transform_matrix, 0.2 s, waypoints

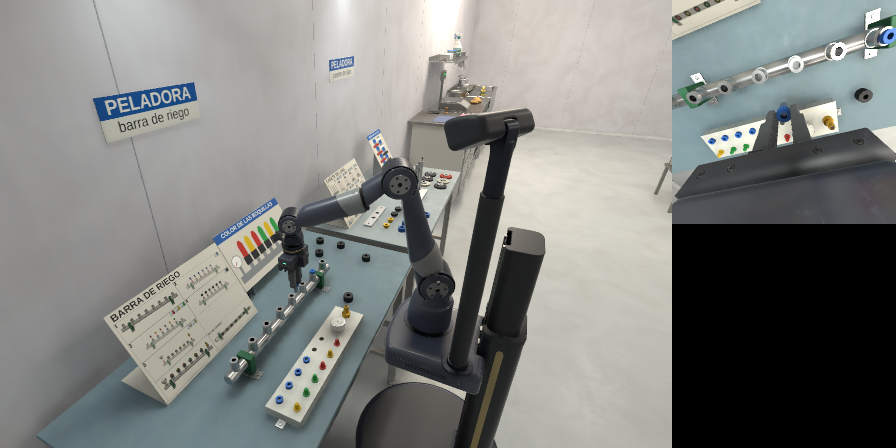R 470 173 197, 0 1 -100, 0 -100 -1, 20. Base. Camera -69 985 925, 38 -80 -47, -90 -43 -1
matrix: 1.000 0.001 -0.002 0.470 0.001 -1.000 0.010 0.173 -0.002 -0.010 -1.000 0.197; gripper: 0.020
base: 0.000 0.000 0.000

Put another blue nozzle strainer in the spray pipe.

matrix: 1.000 0.001 0.004 0.504 0.001 -1.000 0.007 0.146 0.004 -0.007 -1.000 0.179; gripper: 0.014
